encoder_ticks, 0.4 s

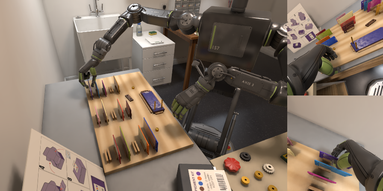R joints 33 95 -55 91 71 -29 60, 450 -588 75, 23 22 -95, 75 -66 3, 13, tips 15 33 124, 24 61 125, 6 61 125, -10 40 66, -22 39 59. L joints 68 18 -78 107 48 -70 52, 430 -89 88, -9 -11 -99, -80 61 0, 35, tips 15 -22 125, 21 -71 125, 4 -72 126, -12 -73 122, -27 -75 109. Torso joints 388. Base. Camera 1046 66 618, -71 -39 -59, -48 88 0
2419,3128,1428,3086,2854,1723,2736,13,15,33,124,24,61,125,6,61,125,-10,40,66,-22,39,59,2818,2249,1164,3261,2595,1249,2642,35,15,-22,125,21,-71,125,4,-72,126,-12,-73,122,-27,-75,109,388,0,0,2048

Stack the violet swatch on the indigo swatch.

2418,3127,1426,3086,2850,1725,2740,4,15,37,124,24,57,125,6,56,125,-10,40,66,-21,39,59,2818,2249,1164,3261,2595,1249,2642,35,15,-21,125,21,-72,126,4,-72,126,-12,-73,122,-27,-75,109,388,0,0,2048
